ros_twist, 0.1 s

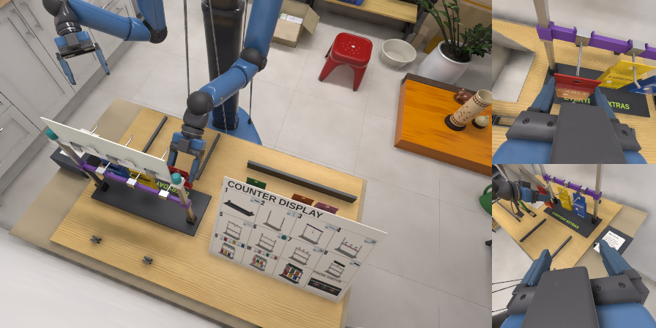R 416 -313 1112, 66 50 -56, 61 -79 0, 94. L 644 33 998, 78 -13 -61, -16 -99 0, 65. Base. Camera 985 257 1763, -48 -4 -88, -18 98 5

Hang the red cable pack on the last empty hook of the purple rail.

right_twist: {linear: {x: 0.000, y: 0.000, z: 0.000}, angular: {x: 0.00, y: 0.00, z: 0.00}}
right_gripper: {position: 0.094}
left_twist: {linear: {x: 0.038, y: -0.008, z: -0.006}, angular: {x: 0.00, y: 0.00, z: 0.00}}
left_gripper: {position: 0.063}
cmd_vel: {linear: {x: 0.000, y: 0.000}, angular: {z: 0.00}}
